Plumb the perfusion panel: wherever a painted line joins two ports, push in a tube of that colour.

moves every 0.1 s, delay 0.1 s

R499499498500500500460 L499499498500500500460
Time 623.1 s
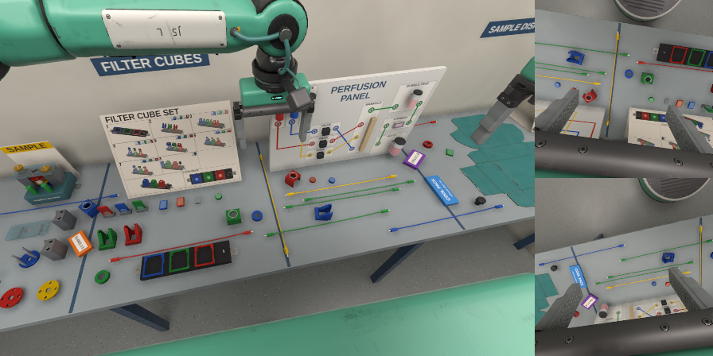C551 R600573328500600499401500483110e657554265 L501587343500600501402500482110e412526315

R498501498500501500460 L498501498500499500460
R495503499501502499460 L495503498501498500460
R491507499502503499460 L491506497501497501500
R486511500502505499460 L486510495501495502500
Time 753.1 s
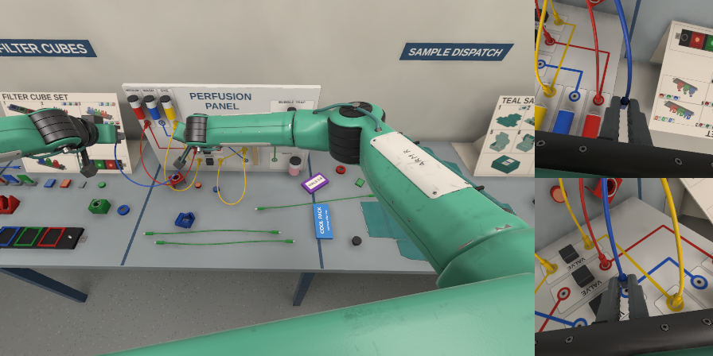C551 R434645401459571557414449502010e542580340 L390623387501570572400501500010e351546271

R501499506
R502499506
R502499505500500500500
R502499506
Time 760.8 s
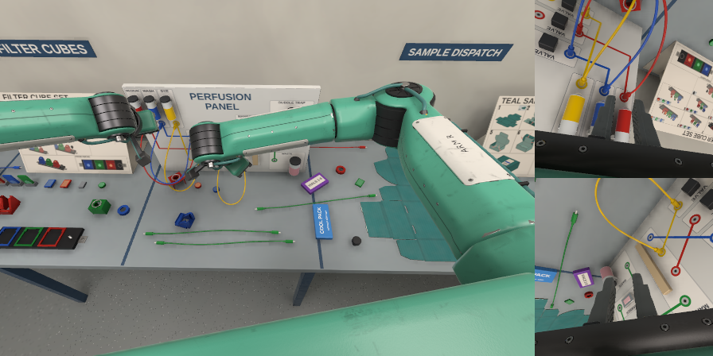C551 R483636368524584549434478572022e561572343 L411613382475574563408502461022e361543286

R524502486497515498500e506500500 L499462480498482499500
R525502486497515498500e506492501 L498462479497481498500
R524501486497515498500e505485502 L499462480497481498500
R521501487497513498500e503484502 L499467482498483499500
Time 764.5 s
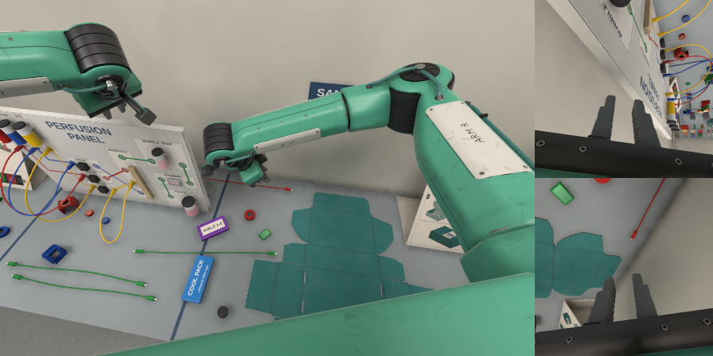C551 R498637359542585531461487591022e564563344 L409588369455578544433502426022e364530285

hold
hold
hold
hold
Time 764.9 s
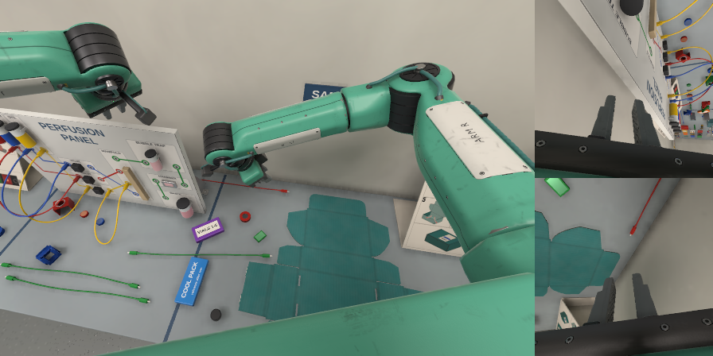C551 R499637359542585531461486591022e564564344 L409588369455578544433502426022e364530285

hold
hold
hold
hold
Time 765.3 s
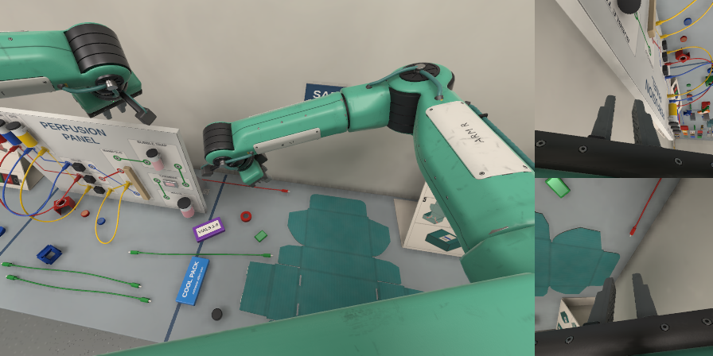C551 R499637359542585531461487591022e564564344 L409588369455578544432502426022e364530285

hold
R504501503500502500500 L501498501500498500500
R508505508499504500500 L501498504500497500500
R512511514498507499500 L502498509499494500500
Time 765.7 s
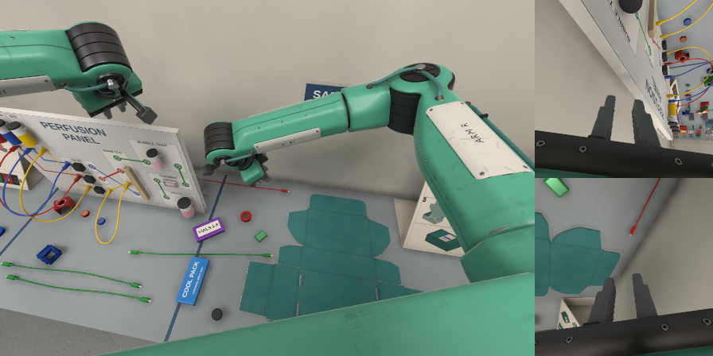C551 R501639361544585528464488593022e565564344 L409588370454578542435503424022e365530287

R516517519498510498500 L502499512499491499500
R518524523498513498500 L502502515499489499500
R520529523497514498500 L501505517499488499500
R518533521497515498500 L501507516499487499500
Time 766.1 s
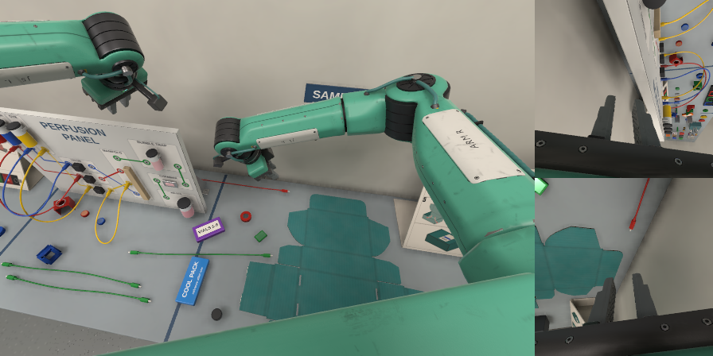C551 R508650371551585516482493598022e565570343 L409590377449580533448502414022e371531293

R516535518497515498500 L501509514499487499500
R512535513497514498500 L501512512499488499500
R509534509497513498500 L501514511499488499500
R507533505498513499500 L501516509499488499500
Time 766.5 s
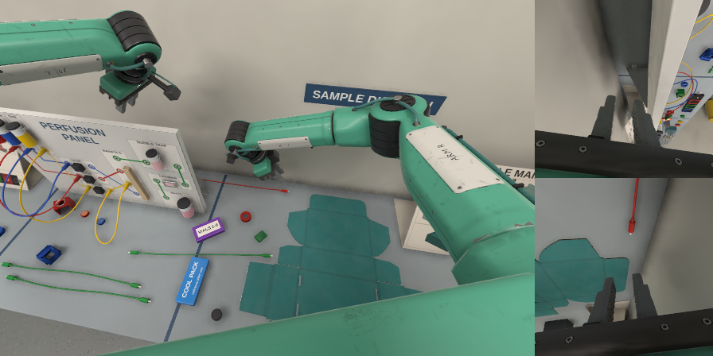C551 R512663376555583502501497600022e560580341 L409594382446581523463501407022e378534300

R505532502498512499500 L501517509499488499500
R503528499498509499500 L501516507499488499500
R501522498499507499500 L501513506500490500500
R501515498 L501509503500493500500
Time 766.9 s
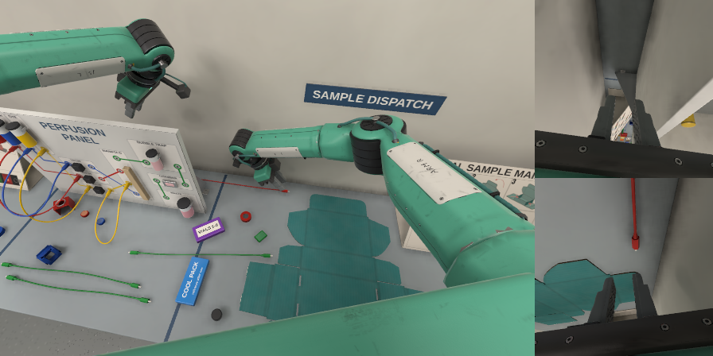C551 R513676377557582491516500599022e554588338 L409602386443582511480500402022e385539306

R500509499500502500500 L501505501500496500500
R501504499
L501500499
hold
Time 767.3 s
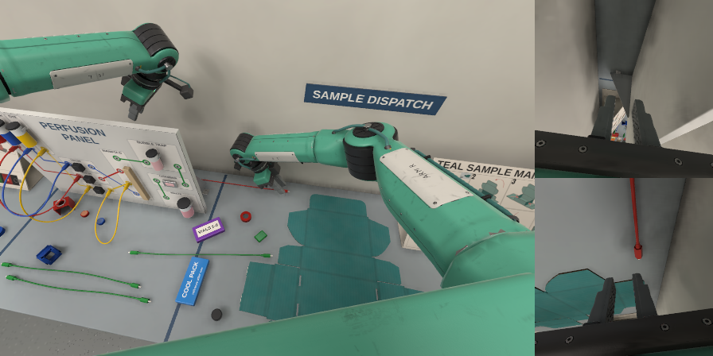C551 R513678377556582490517500599022e553590338 L409603387443582510483500401022e386540307

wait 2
R500499499
L500499499
hold
R500499499
hold
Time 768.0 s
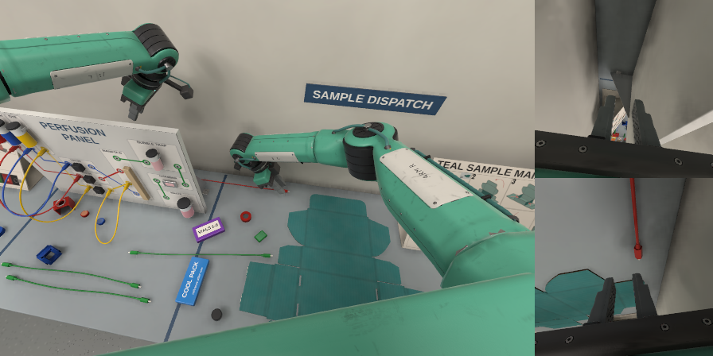C551 R513678377556582490517500599022e552590338 L409603387443582510483500402022e386540307

hold
R502503500500500500530
R503509502
R503516503
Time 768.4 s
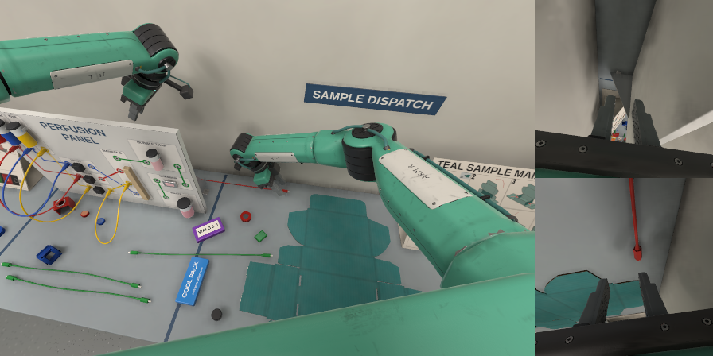C551 R513680378556582490517500598052e551591337 L409603387443582510483500402022e386540307

R503520503500501500500
R502519502
R501515500
R501509499
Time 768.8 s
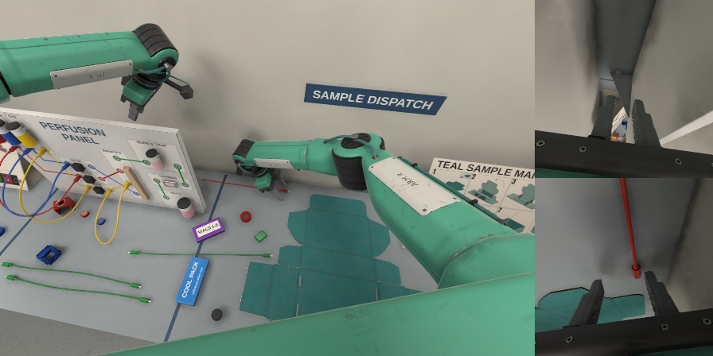C551 R514689379557582489518500598052e547596335 L409603387443582510483500402022e386540307

R501504499
hold
R501500498
hold
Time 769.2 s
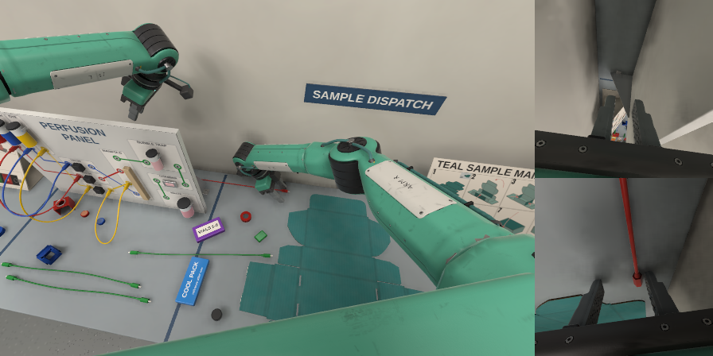C551 R514690379556582489518500598052e546597334 L409603387443582510483500402022e386540307

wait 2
R500499499501500500468
hold
R501499499500500500500
hold
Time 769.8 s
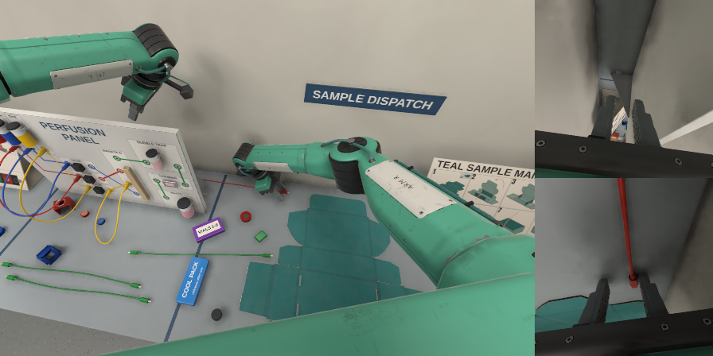C551 R514690379557582490518500598020e546597334 L409603387443582510483500402022e386540307

hold
hold
R500499498500500500480
hold
hold
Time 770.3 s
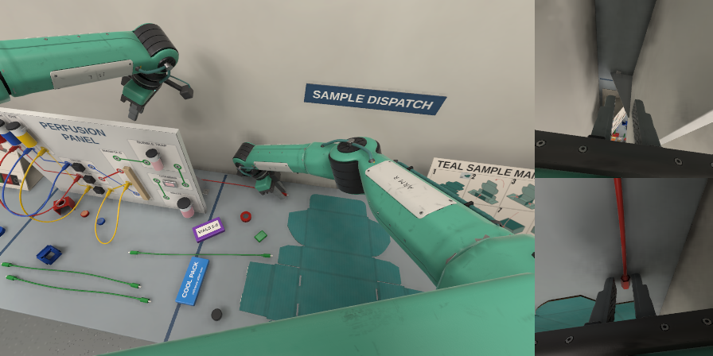C551 R514690379557582490518500598010e546597334 L409603387443582510483500402022e386540307

hold
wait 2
R501494499 L508499498
R501487499 L518499497500501500500
R502478497 L532501497500502500500
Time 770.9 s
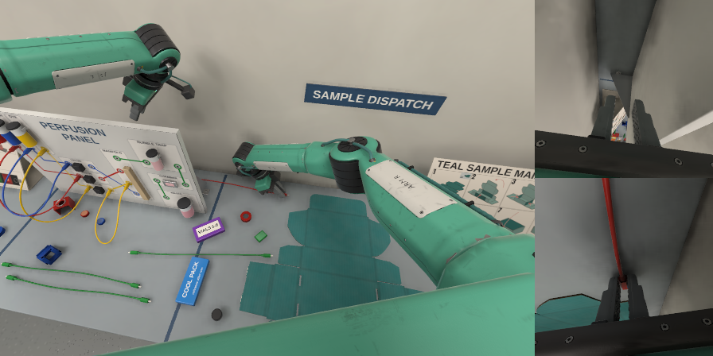C551 R514688379557582490518500598010e548596335 L412603386443582510482500402022e388540308

R504471495 L541505496500503500500
R509468492500501500500 L545512496500503500500
R513470489500502500500 L542517497500503500500
R518478483 L538523497500503500500
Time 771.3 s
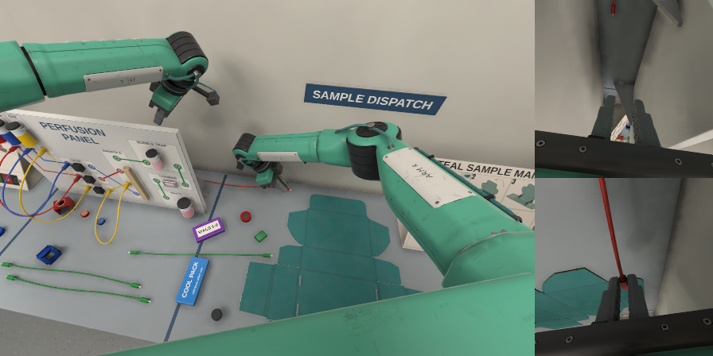C551 R517674375556582489519499598010e557588339 L431609386444582513477500403022e397543313

R523487478500502500500 L534528497500503499500
R528494474 L530532498500503499500
R531497471499502500500 L528536498500503500500
R533499469499502500500 L527541498501504500500
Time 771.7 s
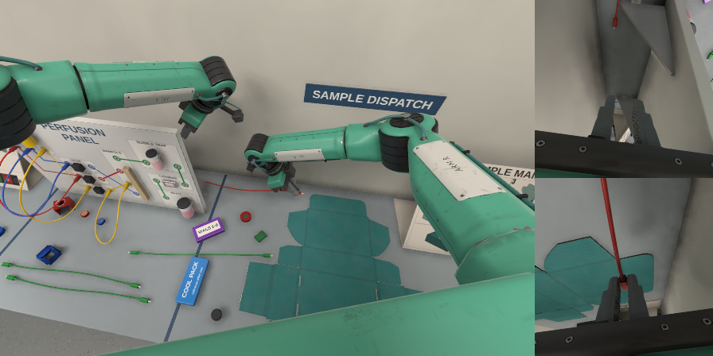C551 R529672364556582488521500598010e573585339 L444624385445582515473500404022e406551318

R536500467500502500500 L525546498501504500500
R537501466500502500500 L523549499500504500500
R537500466499503500500 L521552499500504500500
R532499469 L519553499500504499500
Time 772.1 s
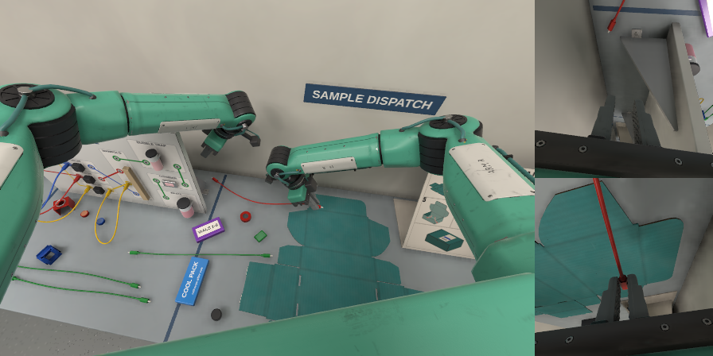C551 R544672350555582486525500597010e591584335 L453646386445582518468499405022e416563320

R526499475500502499500 L516553499500504499500
R516499484 L512550500501504499500
R508499491 L508547499501504500500
L504541499501504500500
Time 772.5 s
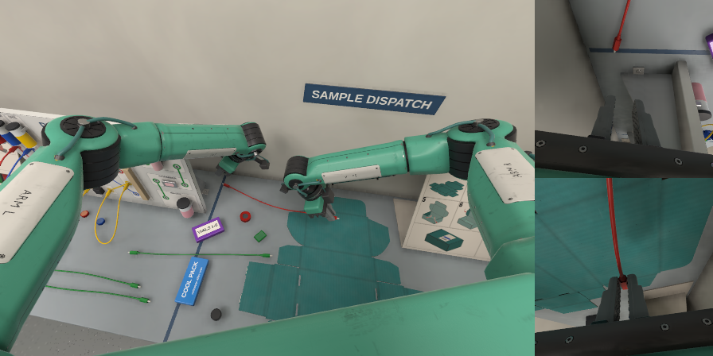C551 R550672345555582485526500597010e599584332 L458665386447582521463500407022e424577320

L501534499500503499500
L500524499500502499500
R499499499 L499515499
L500506499
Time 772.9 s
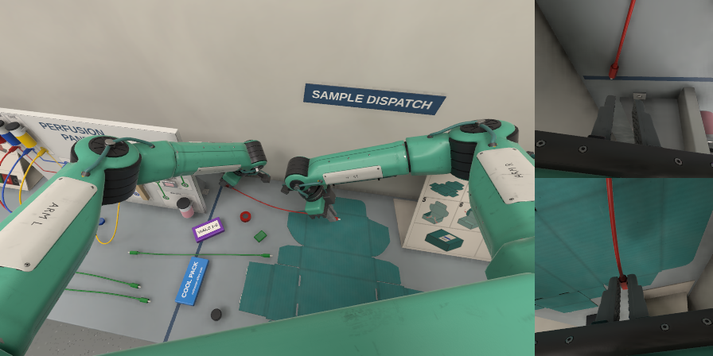C551 R551672345556582485526500597010e600584332 L459676386448582522460500408022e428584319

hold
hold
L499499498
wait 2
R499499499 L498499499
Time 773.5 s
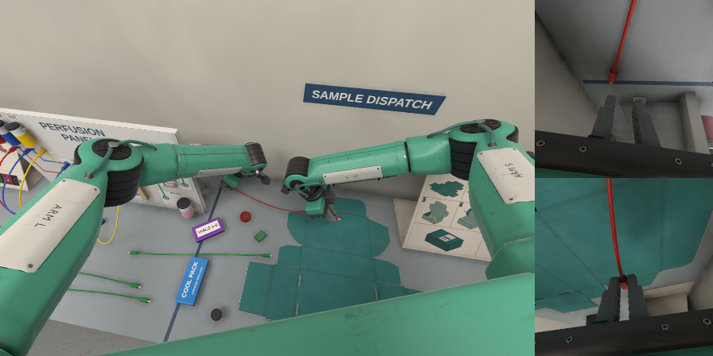C551 R551672345556582485526500597010e600584332 L459677386448582523460500408022e428584319

R498499499
L498499498
hold
hold
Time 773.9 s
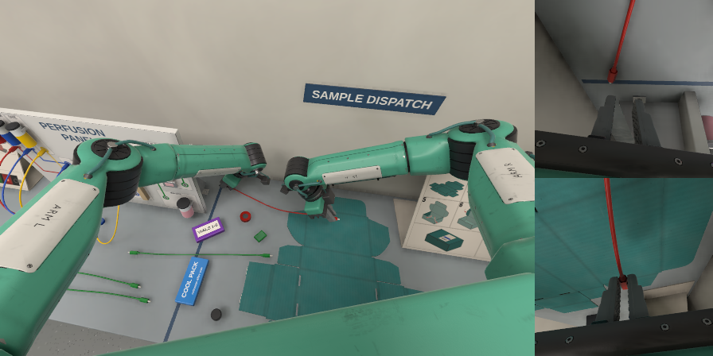C551 R550672345556582485526500597010e599584332 L458677386448582523460500408022e428584319

hold
L500500503500502500500
L501503507500504500500
L502508510501505500500
L501512511501506500500
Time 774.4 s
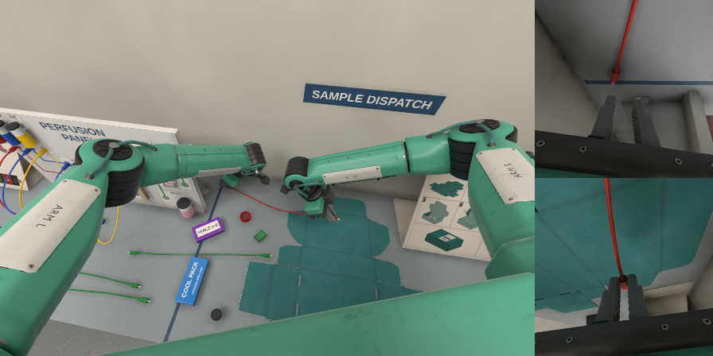C551 R550672345556582485526500597010e599584332 L459678388448582524457500410022e430586318

L501516508
L500518503500503500500
L500516500
L499513499
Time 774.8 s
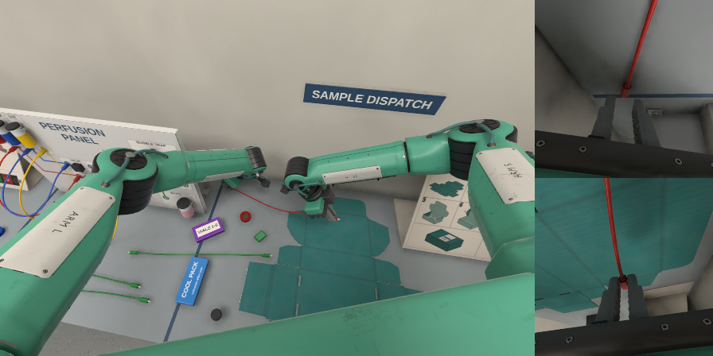C551 R550672345556582485526500597010e599584332 L459686391450582527452500412022e434591317

L500507499
L499503498
L499501499
hold
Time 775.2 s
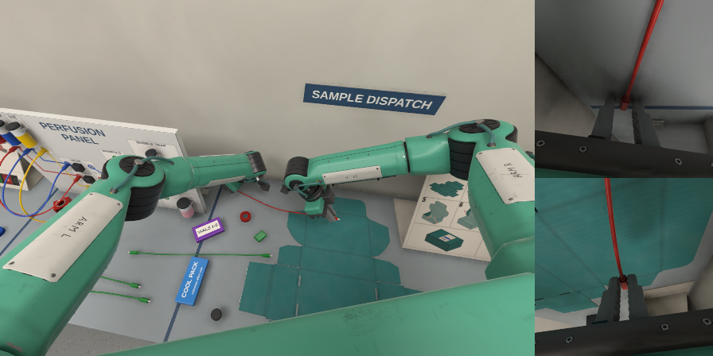C551 R550672345556582485526500597010e599584332 L459688392450582528452500412022e436593316

hold
L499501498500500500478
L499500498
hold
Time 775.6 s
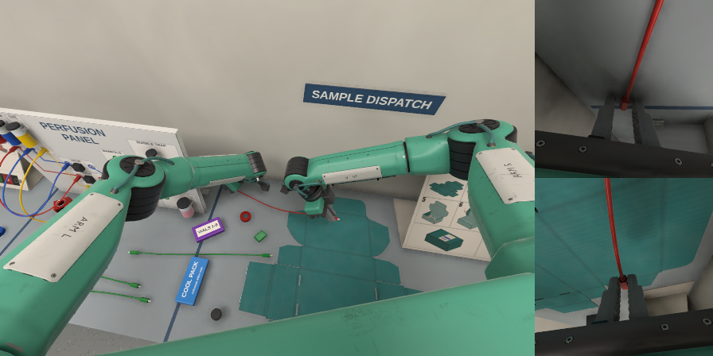C551 R550672345556582485526500597010e599584332 L459688392449582528452500412011e436593316

hold
hold
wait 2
R497493499500498500500 L499495498
R494485500500496500500 L500489498
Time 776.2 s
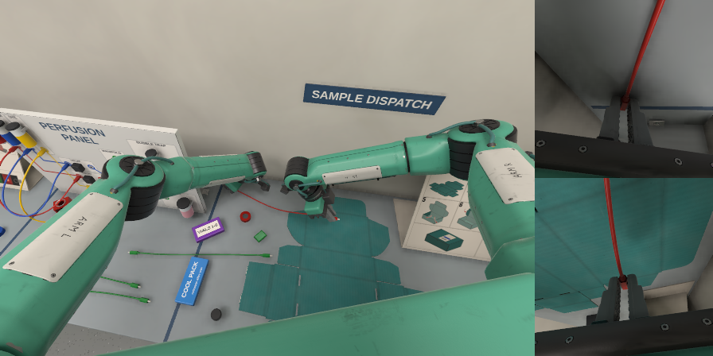C551 R550671345556582486524500597010e599583332 L459687391450582528452500412010e435592316

R490474500500493500500 L501477499500501500500
R487466501500491500500 L502468498500503500500
R485461501500490500500e492471510 L503460498500505500500
R485459501500490500500e488464512 L504456497500507500500
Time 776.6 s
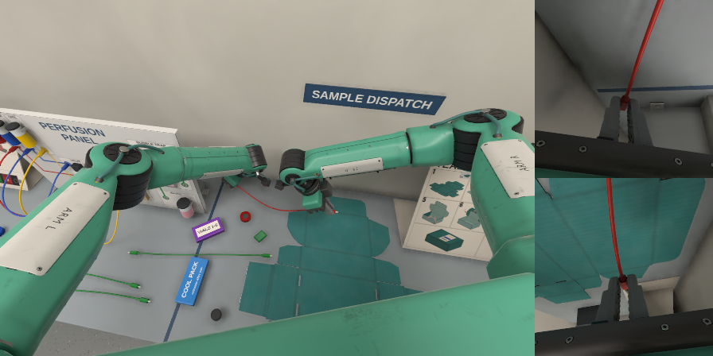C551 R545657346557582494511500599010e598576335 L461674391451582531447500415010e429583319

R486457501500489500500e485456512 L505451496500509500500
R486456501500488499500e487460509 L504448495500510500500
R487454501500488500500 L503445495500510500500
R487454500500488500500 L502443495500510500500
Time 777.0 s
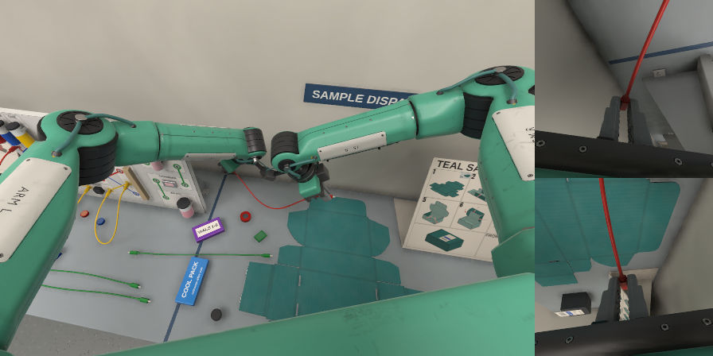C551 R540638347557582504493500600010e594559338 L463651390456582538435500424010e420567321

R489454501500488500500e489455502 L501443496500510500500
R489456501500489499500e486444501 L500446496500509500500
R491462501500491499500e490456498 L498456496500507500500
R493471499499493500500 L498466497500506500500
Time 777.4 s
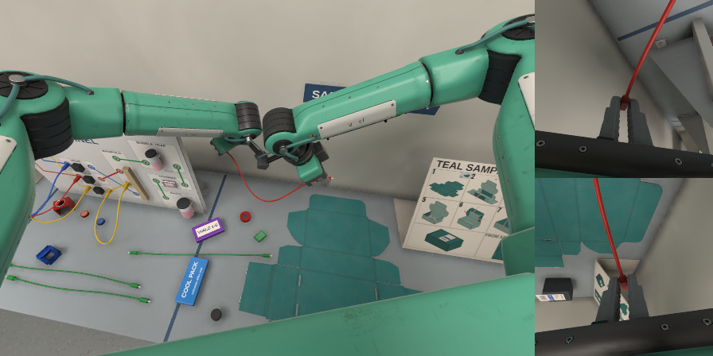C551 R536621348556582513478500598010e590540338 L463631388461582543426501432010e412552320

R496479499500495500500 L499476498500505500500
R498484500500496500500 L499480498500504500500
R497481500500495500500e497481497 L497477498500504500500
R496473500500493500500e495470494 L496468498500505500500
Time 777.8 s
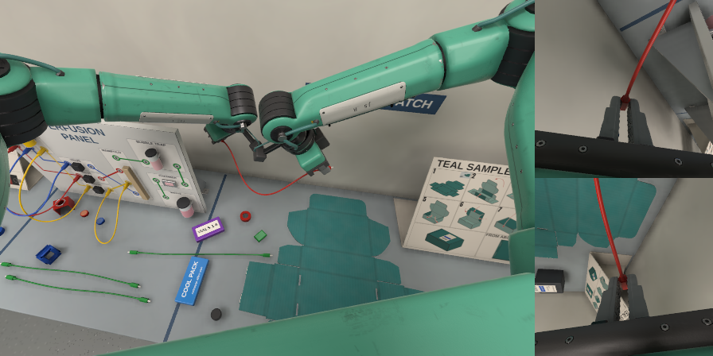C551 R534614348554582516471500596010e590534336 L462621388464582545422500438010e407546317

R494462499500491500500e498467491 L494456497500507500500
R493456498500489500500 L492448495500509500500
R494452498500488500500e503467486 L490443496500510500500
R496451499500488500500e502459481 L489444497500511500500
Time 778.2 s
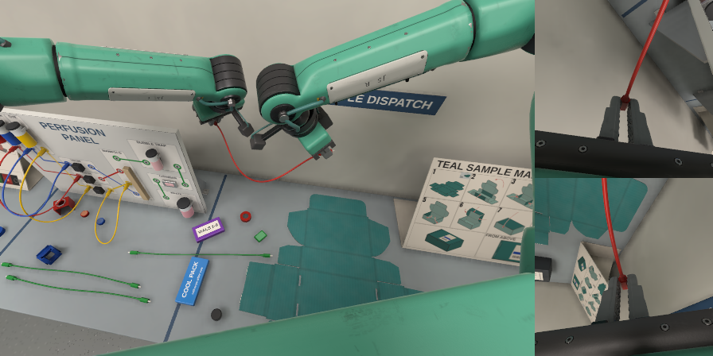C551 R532598348551583524458500591010e591520332 L460603387470582549415500447010e400534313

R497453499500488500500e505465481 L488446498500510500500
R497457499500489499500 L488451498500509500500
R499468499500492499500 L491463499500507500500
R500479499500495500500 L494476499500504501500
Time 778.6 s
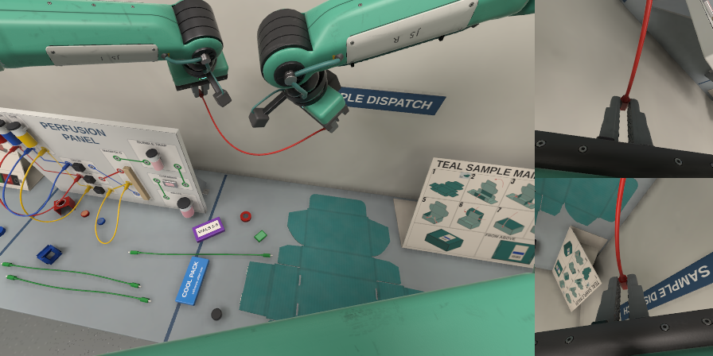C551 R531580348547583532444500583010e594508325 L455582387477582553409500460010e392525307

R500490499 L497488499500502501500
hold
hold
hold
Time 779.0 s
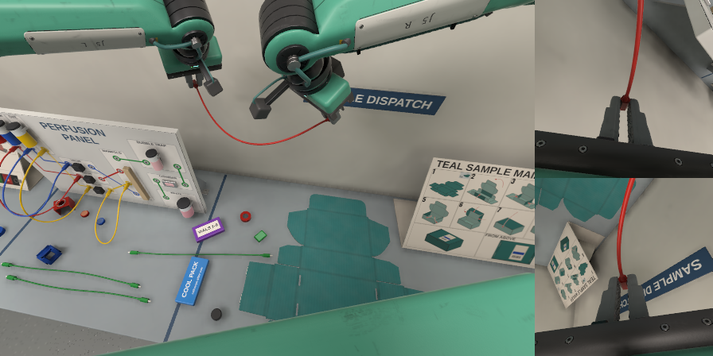C551 R531579348546583532443500582010e595507324 L454580386477582553408500460010e391524305

hold
hold
L500499499
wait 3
B500503500
B500511500
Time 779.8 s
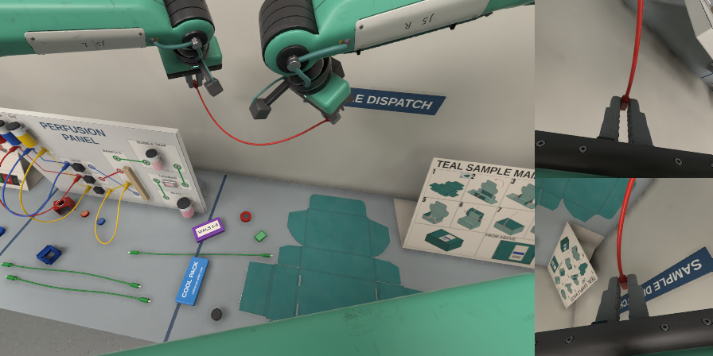C551 R531579348546583532443500582010e595507324 L454580387477581553408499460010e391524305

R499499498 B499524501
B499536501
B499547501
B499555502
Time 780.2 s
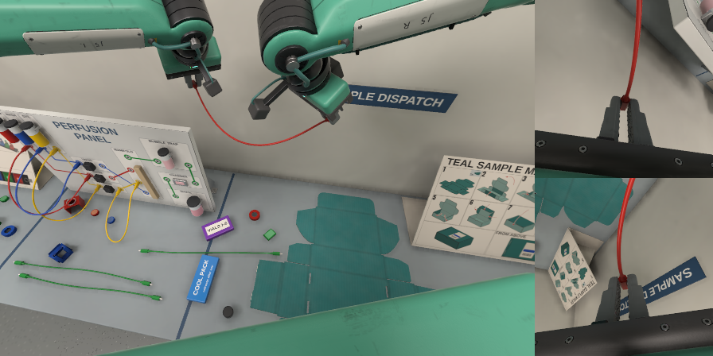C551 R530579348546583532443500582010e593507324 L453580386476581553408499460010e389524305

B498562502
B498565502
B498566502
B499565502
